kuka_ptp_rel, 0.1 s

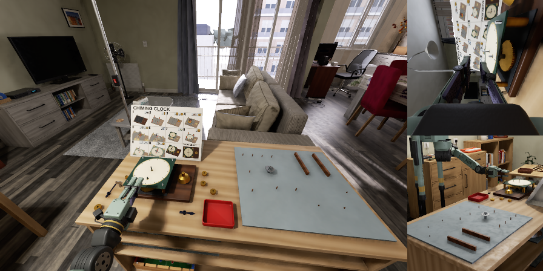R joints -114 91 119 133 88 -23 -69, 663 178 121, 97 -26 0, 0 0 -100, 20. Torso joints 587. Base. Camera 243 -14 606, 82 -13 -56, -16 -99 0

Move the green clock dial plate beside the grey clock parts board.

PTP_REL {A1 0.57, A2 -1.12, A3 1.58, A4 -1.15, A5 1.54, A6 -0.75, A7 -0.03}
